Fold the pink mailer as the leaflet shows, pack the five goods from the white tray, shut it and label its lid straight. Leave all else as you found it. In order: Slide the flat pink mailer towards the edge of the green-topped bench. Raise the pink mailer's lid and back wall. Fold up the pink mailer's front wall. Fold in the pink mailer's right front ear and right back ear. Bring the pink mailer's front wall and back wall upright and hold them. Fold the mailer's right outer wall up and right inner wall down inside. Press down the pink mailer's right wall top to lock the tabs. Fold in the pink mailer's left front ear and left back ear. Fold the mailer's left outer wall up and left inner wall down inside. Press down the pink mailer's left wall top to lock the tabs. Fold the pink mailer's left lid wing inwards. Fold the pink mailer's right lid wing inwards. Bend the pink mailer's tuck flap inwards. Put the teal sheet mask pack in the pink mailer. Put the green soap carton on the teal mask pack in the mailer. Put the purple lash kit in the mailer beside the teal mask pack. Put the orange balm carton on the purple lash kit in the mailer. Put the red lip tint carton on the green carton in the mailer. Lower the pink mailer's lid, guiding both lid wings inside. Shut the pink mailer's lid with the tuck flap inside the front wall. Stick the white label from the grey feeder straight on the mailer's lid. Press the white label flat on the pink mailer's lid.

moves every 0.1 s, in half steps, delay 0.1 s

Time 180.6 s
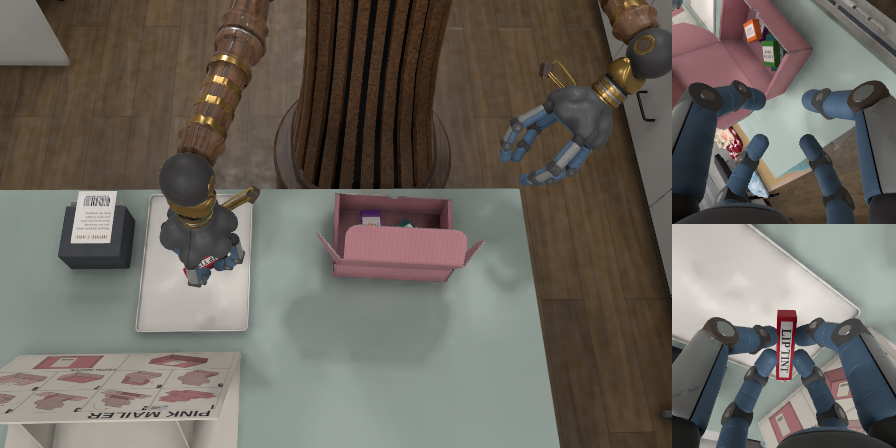C566 R452774352495599490489489401023t500479677i523503677m503522677r480498677e476702458 L600753391440571463505550587060t500540679i540500679m500460679r460500679e620701519

R590486590495440507500t502509495i485488492m489488493
R589486588495440507500t502509495
R590488585494440505500t502509495m488488494
R590488581494444505500t502509495
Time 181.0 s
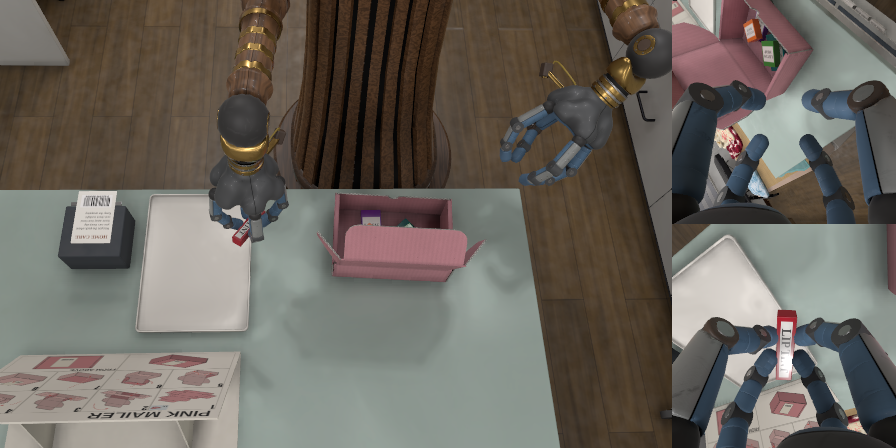C566 R472771371495598482534485407023t500479677i523503677m503522677r480498677e480706485 L600753391440571463505550587060t500540679i540500679m500460679r460500679e620701519

R596488569495450504500t502509495m488488493
R602490550497460504500t502509495r510511494
R610494529502472504500t502509495
R615498509505484502500t502509495
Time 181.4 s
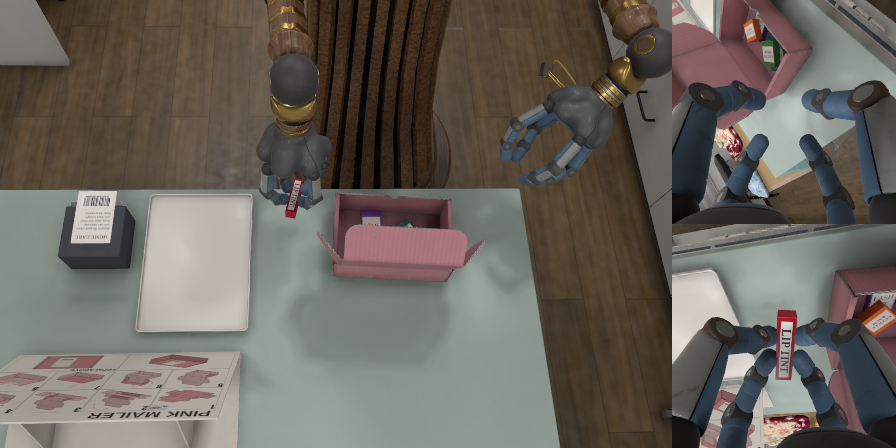C566 R494769384498597478564484425023t500479677i523503677m503522677r480497677e481706502 L600753391440571463505550587060t500540679i540500679m500460679r460500679e620701519

R621500493506492499500t502509495
R626500485508496498500t502509495
R627498483508500498500t502509495
R625498484508500498500t502509495
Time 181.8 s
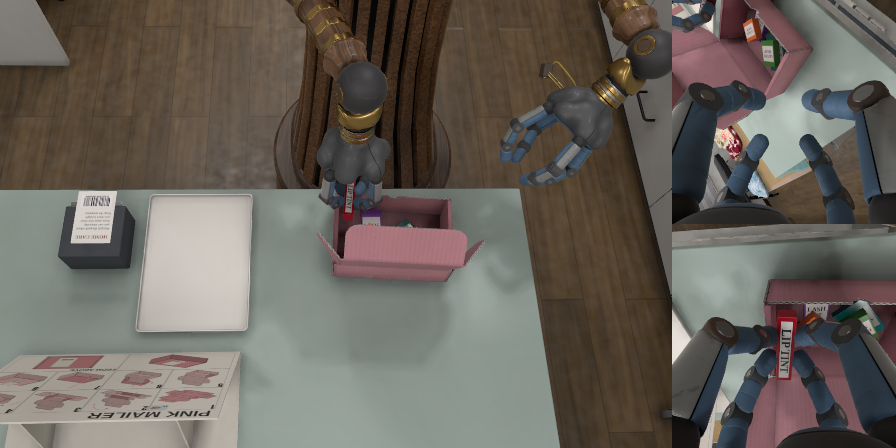C566 R521769382498598483568488428023t500479677i523503677m502522677r480498677e482706493 L600753391440571463505550587060t500540679i540500679m500460679r460500679e620701519

R618504478510500497500t502509495
R602514468512500497500t502509495
R577532456516500497500t502509495
R544556450520500495500t502509495
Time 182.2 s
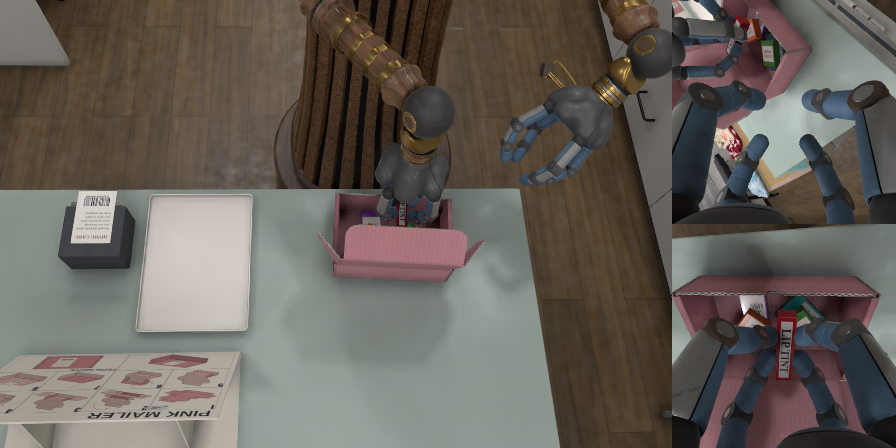C566 R546772376498600490568494427023t500479677i523503677m503522677r480498677e488705472 L600753391440571463505550587060t500540679i540500679m500460679r460500679e620701519

R519564457515500495500t502509495
R504554480507500497500t502509495
R496536497t502509495
Rt502509495
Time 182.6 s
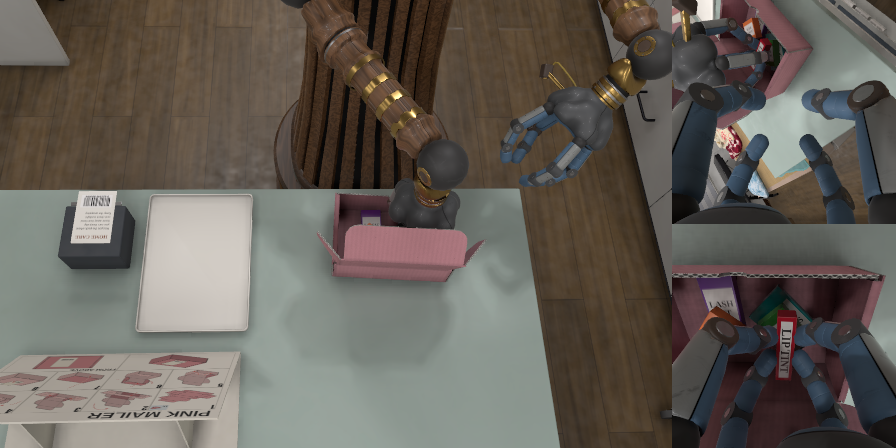C566 R551785369499600500567501426023t500479677i523503677m502522677r480498677e494700455 L600753391440571463505550587060t500540679i540500679m500460679r460500679e620701519

R495502504t502509495
Rt502509495
Rt502509495
Rt502509495
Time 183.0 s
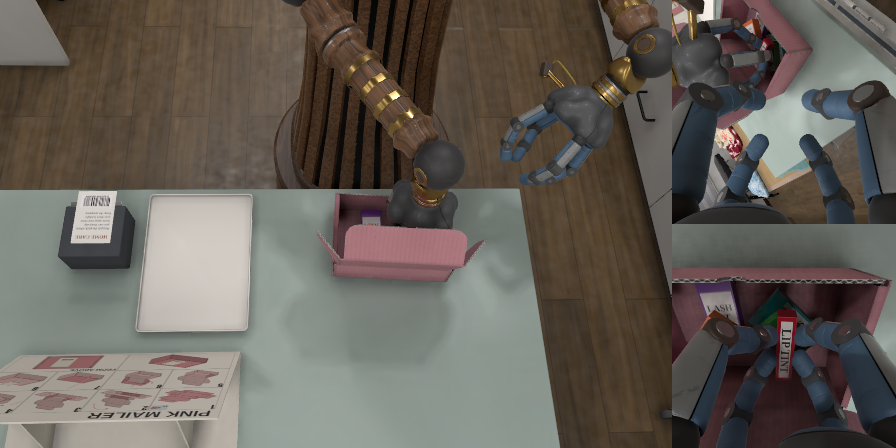C566 R551786369500600500567500426023t500479677i523503677m502522677r480498677e493700456 L600753391440571463505550587060t500540679i540500679m500460679r460500679e620701519

Rt502509495
R496500500t502509495
Rt502509495
Rt502509495
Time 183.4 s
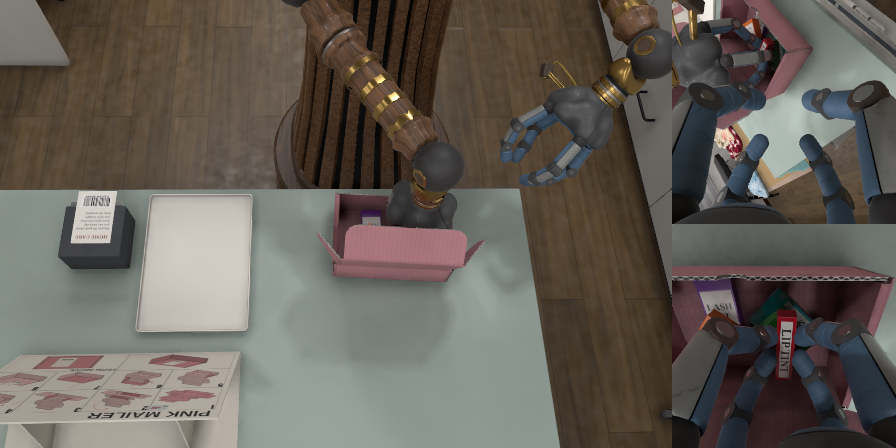C566 R550786369500600500567500426023t500479677i523503677m502522677r480498677e493700455 L600753391440571463505550587060t500540679i540500679m500460679r460500679e620701519

R498498501t502509495
Rt502509495
Rt502508495i487491493m491490494r509508495
Rt501503498i494496497m496496498r504504498
Rt500499500i501500500m500501500r499500500
Rt500499500
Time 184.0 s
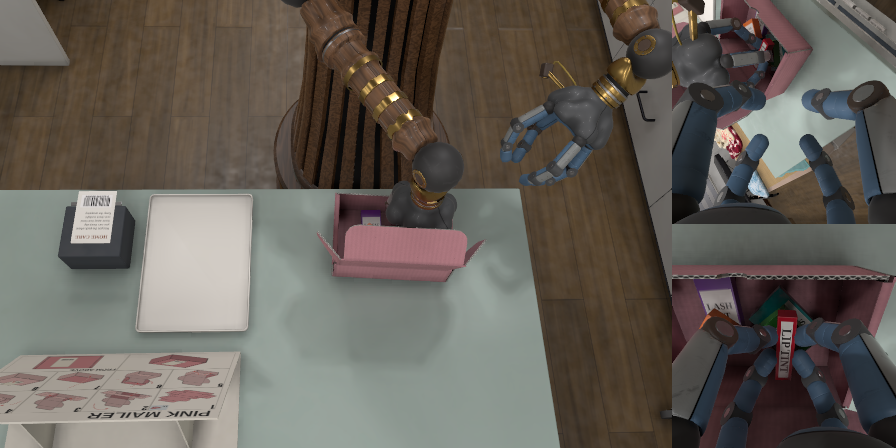C566 R550786369500600500567500426024t500479677i524504677m503522677r480497677e493700455 L600753391440571463505550587060t500540679i540500679m500460679r460500679e620701519

Rt500498500i502499500m499502500r498501500
Rt500498500i502498500m499502500r497501500
Rt500495500i505498500m499505500r494502500
Rt500488500i511497500m497512501r487503501
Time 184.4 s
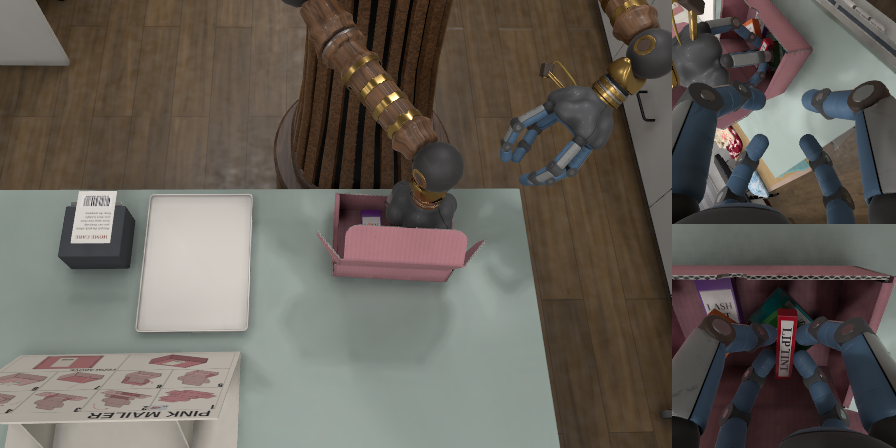C566 R550786369500600500567500426030t500475678i527503678m503526677r476497677e493700455 L600753391440571463505550587060t500540679i540500679m500460679r460500679e620701519

Rt500488501i511497501r488503502
Rt500492501i506498501m498507502r492502502
Rt500498501i501499501
hold
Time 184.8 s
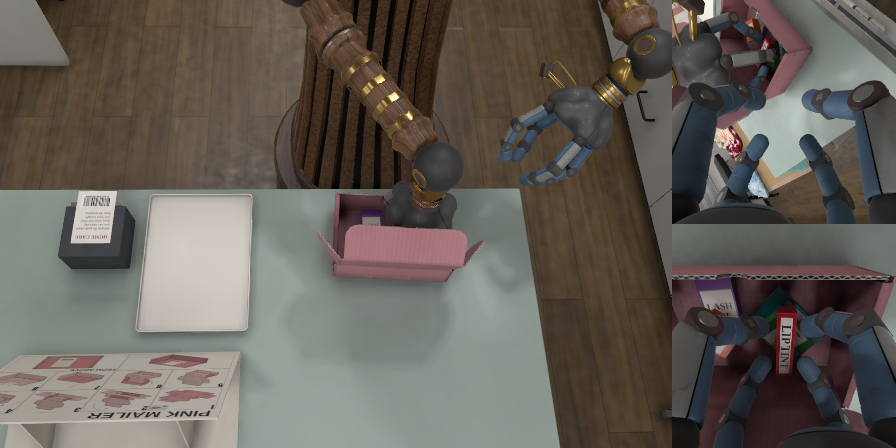C566 R550786369500600500567500426051t500465679i536501679m501536679r465500679e493700455 L600753391440571463505550587060t500540679i540500679m500460679r460500679e620701519

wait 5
R497498504
hold
hold
hold
R490470503t500495500i505499500m499504500r495500500
